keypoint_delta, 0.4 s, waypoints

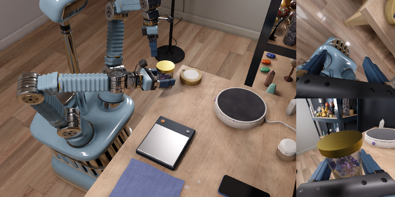R 86 785 922, 91 19 36, 38 -8 -92, 70. L 29 799 1140, 7 98 -16, 7 -17 -98, 94. Camera 1743, 0 70 71, 100 -1 0

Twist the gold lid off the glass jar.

R461527550474508517491499550 L500500500
